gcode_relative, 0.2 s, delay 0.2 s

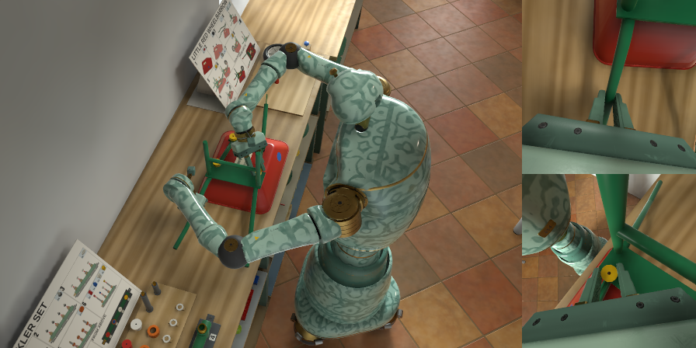R 395 15 961, -42 36 -83, 65 76 0, 28. L 563 179 896, -5 -34 -94, -99 14 0, 15. Base. Camera 67 1038 2391, 17 -57 -80, -96 -30 0

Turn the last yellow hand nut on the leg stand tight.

T1 G91 G1 X-2.0 Y0.1 Z-0.1 A0.2 B-0.2 C-18.9 S0.0
T2 G91 G1 X0.0 Y0.0 Z0.0 A0.0 B0.0 C0.0 S0.3
